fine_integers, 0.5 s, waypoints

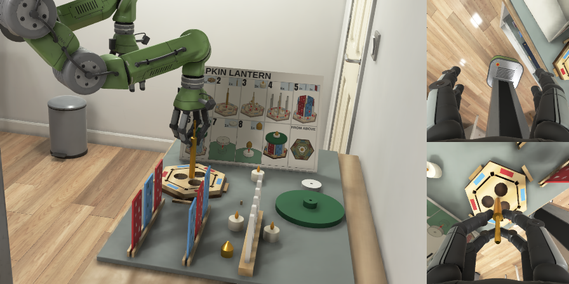R 409 -159 142, 0 0 -100, -98 -20 0, 10, tips 18 -13 146, 18 13 146, -18 6 143, -18 -5 143. L 346 172 221, 0 0 -100, 20 -98 0, 126, tips 18 74 147, 18 -74 147, -18 -74 147, -18 74 147. Base. Camera -198 -1298 657, 48 80 -37, 87 -49 7
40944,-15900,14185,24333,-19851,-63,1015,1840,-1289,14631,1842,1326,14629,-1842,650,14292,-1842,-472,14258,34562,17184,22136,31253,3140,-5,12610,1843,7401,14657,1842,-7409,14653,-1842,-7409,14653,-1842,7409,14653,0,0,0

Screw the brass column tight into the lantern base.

42739,-16730,14205,9914,-29796,7,0,1888,196,13978,1842,-642,13758,-1842,-517,13714,-1842,623,13758,34563,17161,22134,31261,3142,-3,12610,1843,7402,14656,1842,-7409,14653,-1842,-7409,14653,-1842,7410,14653,7,-6,0
